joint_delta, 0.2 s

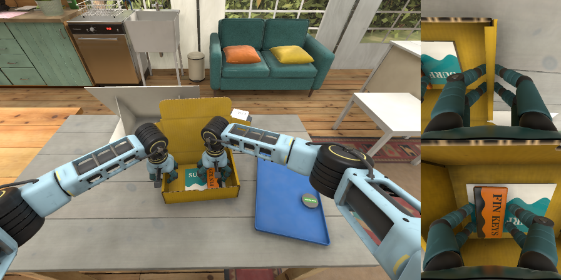R joints 67 17 -84 72 -110 82 144, 510 -52 812, 0 1 -100, 0 100 1, 57, tips 18 -37 131, 19 37 131, -19 34 131, -19 -37 131. L joints 59 30 -73 89 -123 86 146, 507 122 830, 14 0 -99, 0 100 0, 2, tips 18 9 131, 19 -10 131, -19 -10 131, -19 9 130. Torso joints 690. Base. Head -6 46. Camera 122 5 1393, 70 -8 -71, -10 -99 1

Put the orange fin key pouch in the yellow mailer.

R548534530566533566515505t500496500i500504500m500505500r500496500 L500500500500500500500498t500477487i500538471m500538471r500463471 B500500500
